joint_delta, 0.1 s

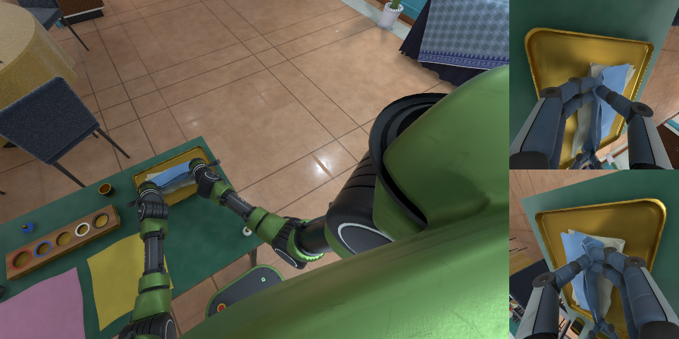R joints -20 4 79 -50 -25 -125, 628 -88 42, 47 0 -88, -88 1 -47, 0, tips 0 -12 142, 12 2 143, -12 0 144. L joints -17 4 80 -42 -22 -134, 630 104 43, 46 -1 -89, 89 -1 46, 0, tips 0 10 143, 12 -7 145, -12 -4 144. Torso joints 713. Base. Head -32 60. Camera 90 -35 902, 42 -27 -87, -53 -85 0

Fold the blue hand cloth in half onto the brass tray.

R494496506494487505500t500518491i500489494m500486493 L500498503500499500500t500481490i500515493m500514493 B500500500 E501500
